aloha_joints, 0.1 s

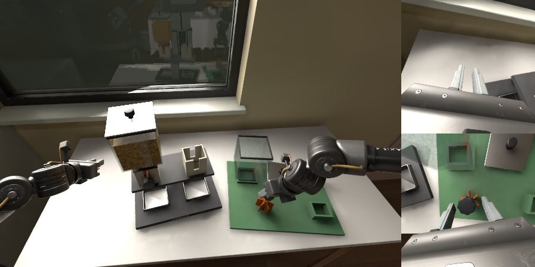R joints 81 37 -109 110 -54 -27 -40, 510 -206 124, 28 15 -95, 28 -96 -7, 61. L joints 5 57 -17 112 -26 -41 -105, 553 440 171, 79 0 -62, 0 -100 0, 20. Torso joints 787. Base. Camera 132 8 758, 72 7 -69, 9 -100 0
[0.081, 1.000, -0.303, 1.949, -0.447, -0.724, -1.839, 0.18, 1.411, 0.648, -1.900, 1.914, -0.942, -0.474, -0.699, 0.55, 0.787, 0.000, 0.000, 0.000]

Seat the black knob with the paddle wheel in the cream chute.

[0.081, 1.000, -0.303, 1.948, -0.447, -0.723, -1.839, 0.19, 1.454, 0.541, -1.898, 1.784, -1.101, -0.276, -0.603, 0.55, 0.787, 0.000, 0.000, 0.000]
